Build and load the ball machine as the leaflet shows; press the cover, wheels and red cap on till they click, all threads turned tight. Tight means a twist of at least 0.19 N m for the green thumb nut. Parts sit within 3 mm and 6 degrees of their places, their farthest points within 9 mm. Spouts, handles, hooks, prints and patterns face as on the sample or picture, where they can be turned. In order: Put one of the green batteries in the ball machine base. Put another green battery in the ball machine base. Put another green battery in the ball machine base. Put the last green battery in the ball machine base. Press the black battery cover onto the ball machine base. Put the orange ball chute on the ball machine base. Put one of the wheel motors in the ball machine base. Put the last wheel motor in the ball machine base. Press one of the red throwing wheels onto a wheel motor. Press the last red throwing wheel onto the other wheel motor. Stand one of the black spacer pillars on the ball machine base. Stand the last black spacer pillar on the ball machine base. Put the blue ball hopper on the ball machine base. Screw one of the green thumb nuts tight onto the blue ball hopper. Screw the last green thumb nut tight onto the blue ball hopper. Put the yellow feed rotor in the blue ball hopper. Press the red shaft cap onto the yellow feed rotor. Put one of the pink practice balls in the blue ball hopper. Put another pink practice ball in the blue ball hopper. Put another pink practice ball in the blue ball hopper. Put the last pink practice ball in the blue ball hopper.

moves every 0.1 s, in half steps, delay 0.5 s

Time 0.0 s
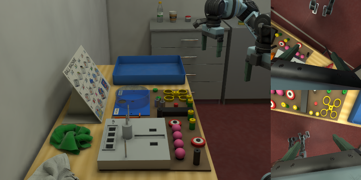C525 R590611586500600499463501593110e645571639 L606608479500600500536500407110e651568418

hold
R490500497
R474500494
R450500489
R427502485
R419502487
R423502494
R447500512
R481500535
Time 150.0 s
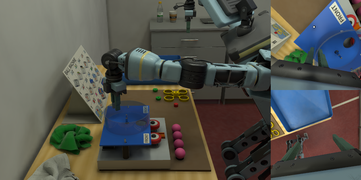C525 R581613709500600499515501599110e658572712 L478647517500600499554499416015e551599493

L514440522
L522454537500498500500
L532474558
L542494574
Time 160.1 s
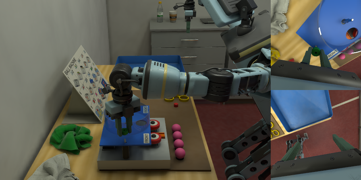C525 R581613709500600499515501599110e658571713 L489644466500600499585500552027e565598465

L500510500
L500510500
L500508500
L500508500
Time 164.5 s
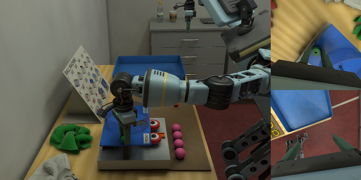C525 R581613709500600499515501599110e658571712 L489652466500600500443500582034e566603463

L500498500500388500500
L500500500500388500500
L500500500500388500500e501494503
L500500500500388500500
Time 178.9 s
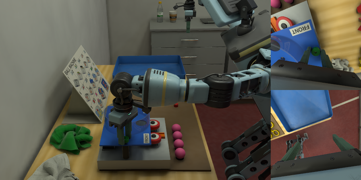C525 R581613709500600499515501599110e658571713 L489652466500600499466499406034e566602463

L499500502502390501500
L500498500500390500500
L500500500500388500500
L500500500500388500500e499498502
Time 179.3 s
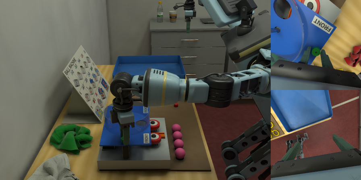C525 R581613709500600499515501599110e658571712 L489651466499600499547499412034e566602463

L500500500500390500500
L500500500499390502500
L500502500499388502500e505494498
L500500500502396501500
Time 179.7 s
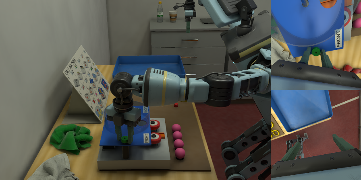C525 R581613709500600499515501599110e658571712 L489651466500600499597500475034e566602463

L500498500502436501500
L500500500500476500500
L500500500
L500500500500502500487
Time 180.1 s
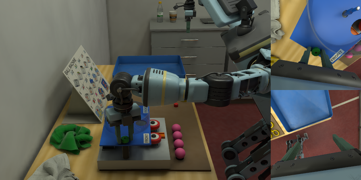C525 R581613709500600499515501599110e658571712 L489652466500600499584501555034e566601463

hold
hold
hold
L500500500500500500491
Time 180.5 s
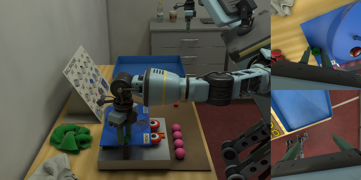C525 R581613709500600499515501599110e658571712 L489651466500600499555501583034e566601463

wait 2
L500500500500546500500
L500500500500592500500
L500500500500608500500e500500500
L500500500498608499500
L500500500498610499500
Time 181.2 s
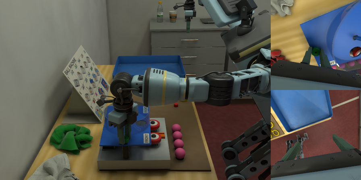C525 R581613709500600499515501599110e658571712 L489651466500600499556501583027e566601463

L500500500500612500500
L500500500500612500500e500498500
L500500500498606499500
L498500499498580499500
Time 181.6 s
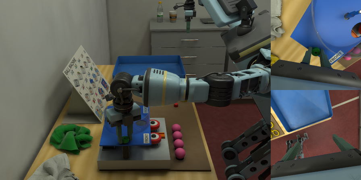C525 R581613709500600499515501599110e658571712 L489651466500600499597500523027e566601463

L498500499498552499500
L498500499498540499500
L498500499498536499500
L498500499498536499500
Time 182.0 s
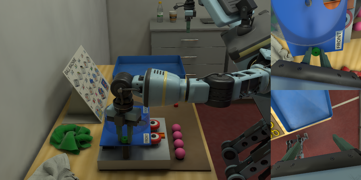C525 R581612709500600499515501599110e658571712 L489652466499600499583500445027e566602463

L498500499498540499500
L498500499498566499500e500492504
L498500499498594499500
L498500499498608499500
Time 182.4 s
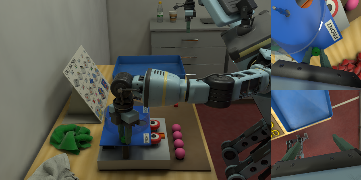C525 R581613709500600499515501599110e658571712 L489652466499600500560500420027e566602463

L498500499498610499500
L498500499498610499500
L497500501497610501500e501498503
L499500502499610502500
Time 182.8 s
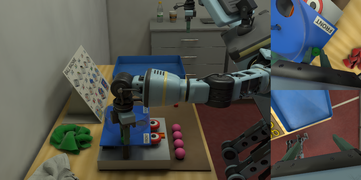C525 R581613709500600499515501599110e658571712 L489652466500600500515500401027e566602463

L499500502499612502500
L499500502499612502500e501498498
L499500502499612502500
L499500502499610502500
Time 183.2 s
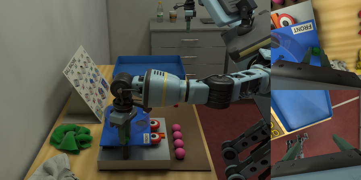C525 R581613709500600499515501599110e658571712 L489652466500600500437500422027e566602463

L499500502500610500500
L499500502500610500500e500498500
Re499504502 L499498502500610500500
L499498502500612500500
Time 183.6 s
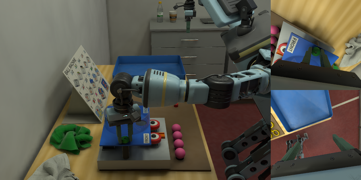C525 R581612709500600499515501599110e658571712 L489652466500600500400500494027e566602463

L500498500500604500510e502500496
L500498500500568500508
L502500501500520500500
L502502501500462500500
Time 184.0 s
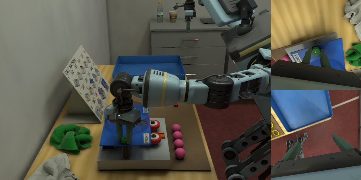C525 R581612709500600499515501599110e658571713 L489652466500600499428501569027e566603463

L500500500500414500500
Re501500498 L501500498500392500500e499496502
L500500500500388500500
L500500500500388500500
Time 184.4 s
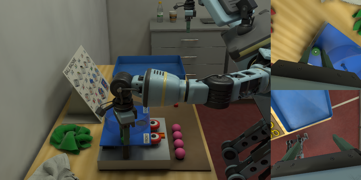C525 R581613709500600499515501599110e658571713 L489652466500600499470501595035e566603463

Re498500499 L500500500500390500500e500496500
L500500500500390500500
L500500500500388500500
L500500500500388500500
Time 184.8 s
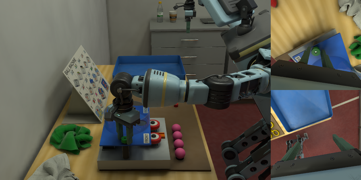C525 R581613709500600499515501599110e658571712 L489651466500600499414500551035e566603463

Re500500500 L500500500500390500500e500494500
L500500500500390500500
L500500500499388502500
L500500500500388500500
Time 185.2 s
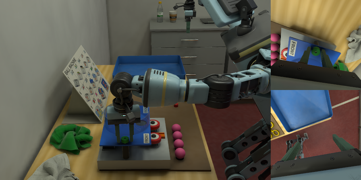C525 R581613709500600499515501599110e658571712 L489651466500600499404500471035e566603463

L500500500500388500500e501496503
L500500500500388500500
L500500500500390500500
L500500500500390500500e499498502
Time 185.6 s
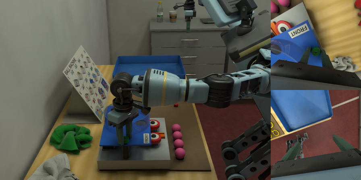C525 R581613709500600499515501599110e658571712 L489651466500600499457499410035e566602463

L500500500499390502500
L500500500499388502500
L500502500502388501500e502496501
L500500500502388501500
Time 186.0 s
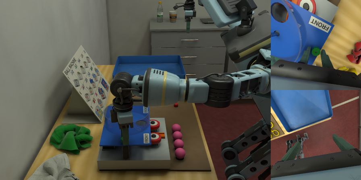C525 R581613709500600499515501599110e658571712 L489651466500600499538499407035e566602463

L500498500500390500500
L500500500500390500500
L500500500500388500500e499494502
L500500500500388500500
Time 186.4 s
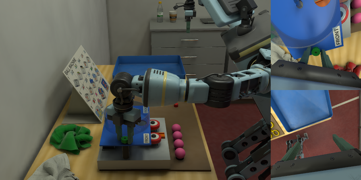C525 R581613709500600499515501599110e658571712 L489652466500600499594500466035e566601463

L500498500499396502500
L500502500500436500500
L500500500500476500500
hold
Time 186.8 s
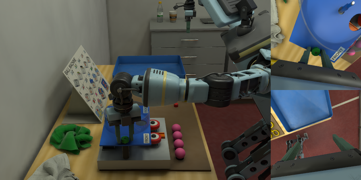C525 R581612709500600499515501599110e658571712 L489652466500600499589500546035e566601463

L500500500500502500486
hold
L500500500500500500500
hold
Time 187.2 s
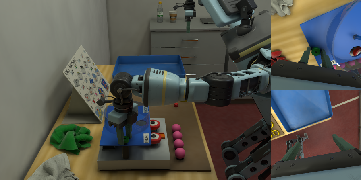C525 R581613709500600499515501599110e658571712 L489652466500600499555500583035e566601463

hold
L500500500500500500490
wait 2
L500500500500546500500
L500500500500592500500e500498500
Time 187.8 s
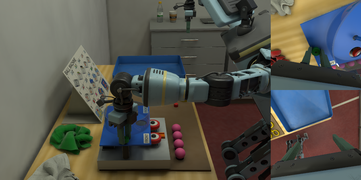C525 R581613709500600499515501599110e658571712 L489652466500600499556501583027e566601463

L500500500500610500500
L500500500500610500500
L500500500500610500500e500498500
L500500500500612500500
L500500500500612500500
L500500500500610500500
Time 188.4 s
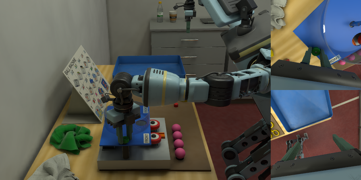C525 R581613709500600499515501599110e658571712 L489652466500600499590500543027e566601463

L500500500498610499500e499498502
L500500500498610499500
L500500500498610499500
L500500500498612499500
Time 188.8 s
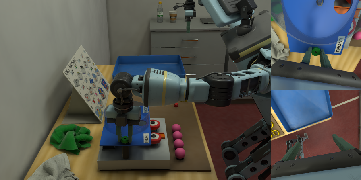C525 R581613709500600499515501599110e658571712 L489652466500600499592500462027e566602463

L500500500498612499500e496498503
L500500500498610499500
L500500500498610499500
L500500500498612499500
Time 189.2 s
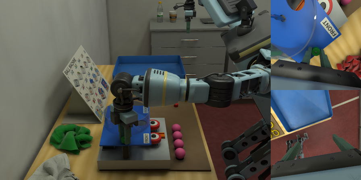C525 R581613709500600499515501599110e658571712 L489652466499600500535500406027e566602463

L500500500498612499500e501498503
L500500500498610499500
L500500500498610499500
L500498500499610502500e500498500
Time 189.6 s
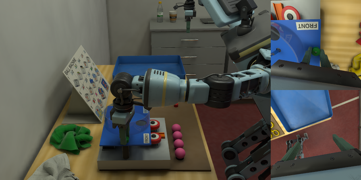C525 R581613709500600499515501599110e658571712 L489652466500600500454500411027e566603463

L500498500499612502500
L500498500499612502500
L500498500500610500500
Re500500500 L500498500500610500500e500496500
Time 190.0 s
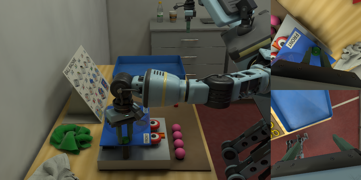C525 R581613709500600499515501599110e658571712 L489652466500600500404500474027e566603463

L500498500500610500500
L500498500500604500510
L500498500500568500507
L500500500500470500500
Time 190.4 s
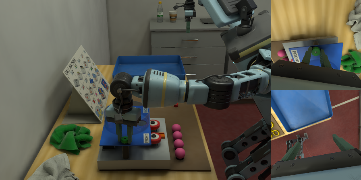C525 R581613709500600499515501599110e658571712 L489652466500600500416500554027e566603463

hold
L500502500
hold
hold
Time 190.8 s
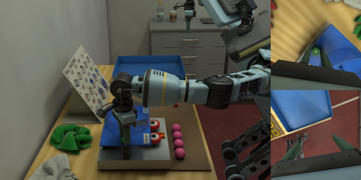C525 R581613709500600499515501599110e658571712 L489651466500600499469501595034e566603463

L500500500500504500500
L500500500500500500500
L500500500500460500500
Re500500500 L500500500500418500500e500494500
L500500500500398500500
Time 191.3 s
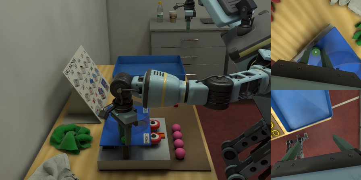C525 R581613709500600499515501599110e658571712 L489652466500600500448501586034e566604463

L500498500500394500500
L500502500500394500500
Re500500500 L500502500500394500500e500494500
L500500500500394500500
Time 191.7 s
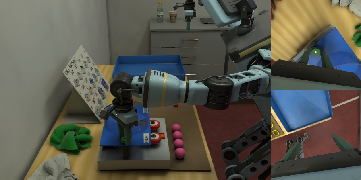C525 R581613709500600499515501599110e658571712 L489652466500600500433500574034e566603463

L500498500498394499500
L500500500500394500500
L500500500500394500500e502498501
L501500498500394500500
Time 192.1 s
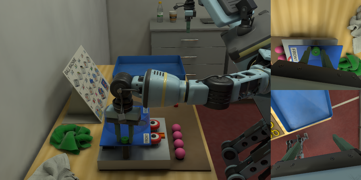C525 R581613709500600499515501599110e658571712 L489652466500600500400500505034e566603463

L500500500500394500500
L500500500500394500500e501496503
L500500500500392500500
L500500500500394500500
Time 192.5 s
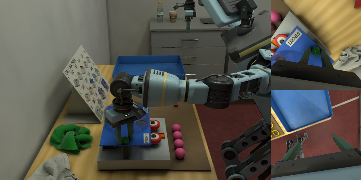C525 R581613709500600499515501599110e658571712 L489652466500600500427500432034e566603463

L500500500500394500500
L500500500500394500500e499496502
L502500501500394500500
L499498502500394500500
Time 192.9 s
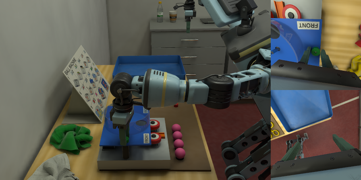C525 R581613709500600499515501599110e658571712 L489652466500600499497499400034e566602463

L500500500500394500500e502496501
L500500500500394500500
L500500500500394500500
L500502500500394500500
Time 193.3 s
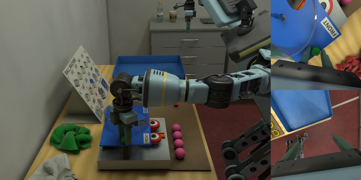C525 R581613709500600499515501599110e658571712 L489652466500600499570499428034e566602463

L500500500498394499500e501494503
L500500500498394499500
L499498502499400502500
L500500500500438500500
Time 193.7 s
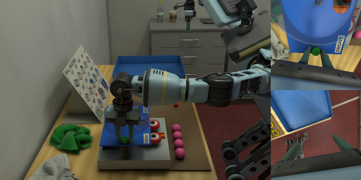C525 R581613709500600499515501599110e658571712 L489652466500600500600500499034e566602463

L501500498500478500500
hold
L500500500500500500486
hold
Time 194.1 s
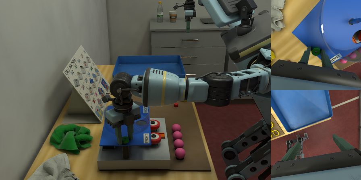C525 R581613709500600499515501599110e658571712 L489652466501600499571500571034e566601463

hold
hold
hold
L500500500500500500493
